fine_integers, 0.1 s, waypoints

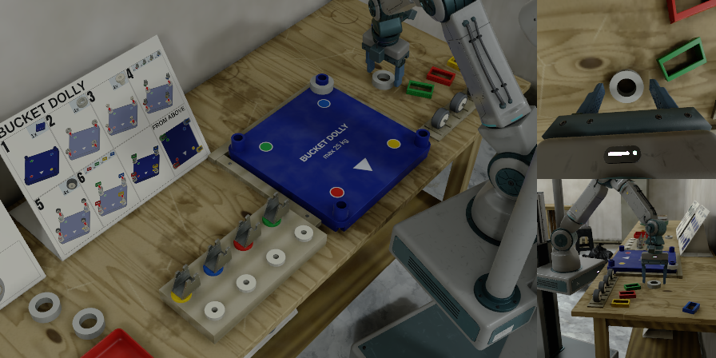R 566 -54 27, 4 -14 -99, -96 -28 0, 76. Base. Camera -567 976 1200, 59 -36 -72, -51 -86 1
56567,-5383,2737,24401,-18248,1717,7558,0,0,0

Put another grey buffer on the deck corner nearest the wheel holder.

56521,-5277,1768,24425,-18239,1720,7558,2,0,-1
